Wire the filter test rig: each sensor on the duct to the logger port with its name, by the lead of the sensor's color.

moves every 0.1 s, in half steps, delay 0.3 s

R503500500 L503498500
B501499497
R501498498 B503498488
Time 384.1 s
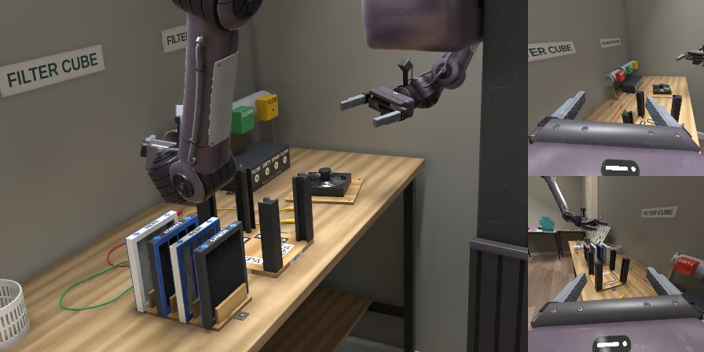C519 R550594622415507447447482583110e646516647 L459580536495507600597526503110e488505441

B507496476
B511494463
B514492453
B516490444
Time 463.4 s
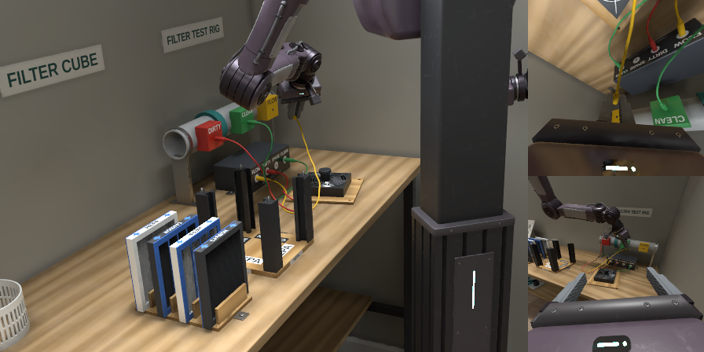C519 R618594656402507517516483597110e706516610 L515610696480582554406500465011e488562584

L497502564500446500500
L489506551502460501500
L480510535502476501500
L475510522501488498500
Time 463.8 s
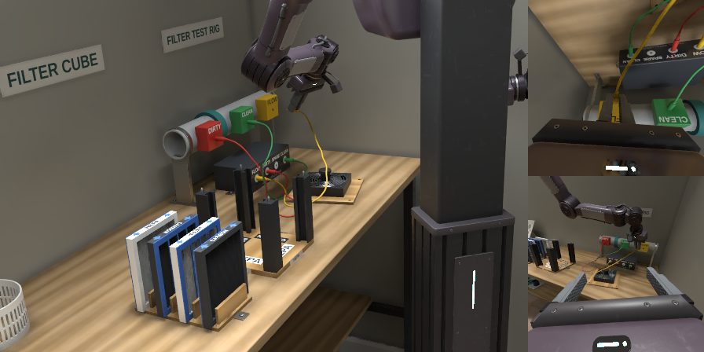C519 R618594656402507517516483597110e706516610 L515610712459582540430500428011e500558611

L474504513
L478502507500500500500
L485500504
L493500503
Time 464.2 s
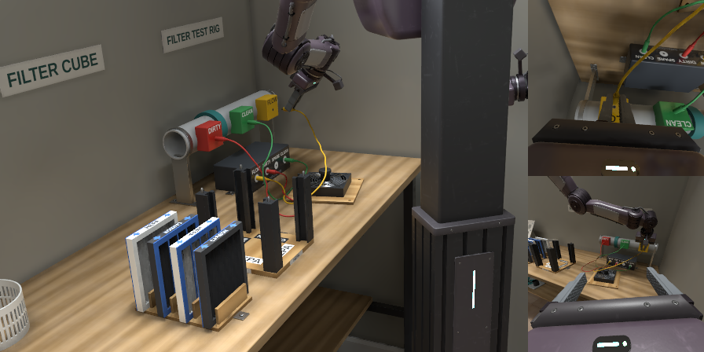C519 R618594656402507517516483597110e706516610 L512612723449581528452500412011e511552623

hold
hold
hold
hold
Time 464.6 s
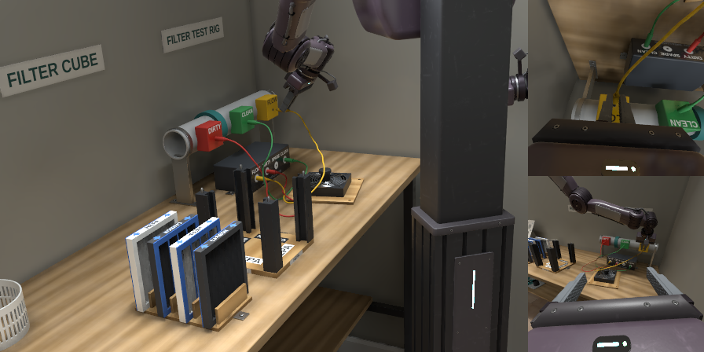C519 R618594655402507517516483597110e706516610 L509612725449581527453500412011e511551624

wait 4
L498496496
hold
hold
L497498498
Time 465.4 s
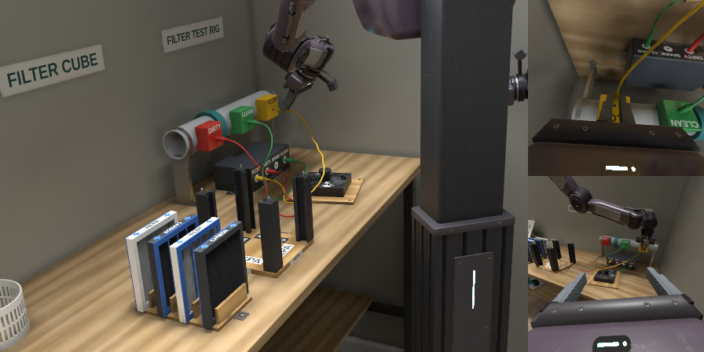C519 R618594656402507517516483597110e706516610 L509612725449581528452500412011e511551624

hold
hold
L496498499
L492498501
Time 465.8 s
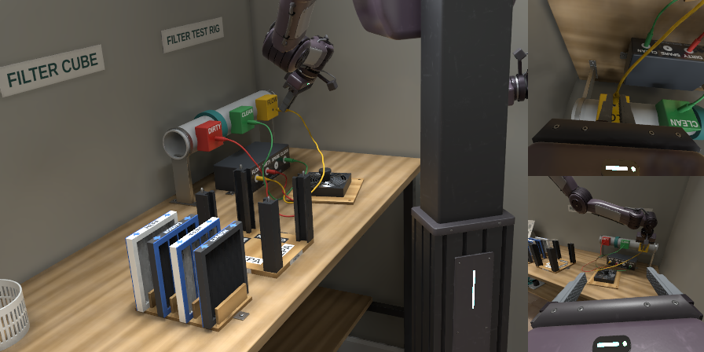C519 R618594656402507517516483597110e706516610 L509612725449581528452500412011e511551624

L489498502
L489498502
L490498500
L493498500
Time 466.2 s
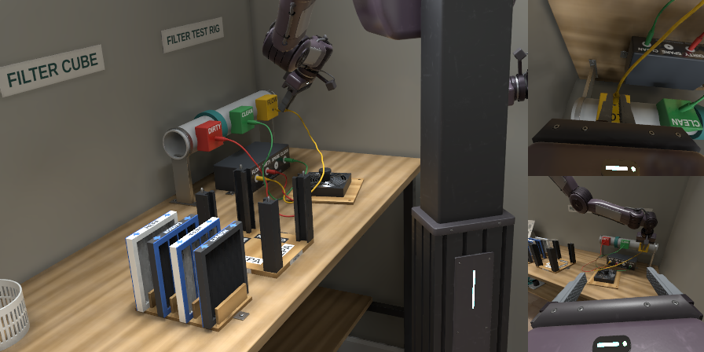C519 R618594656402507517516483597110e706516610 L508612725449581528452500412011e511551624

L489498502
L485498504502500501500
L477496508
L469496512502500504500
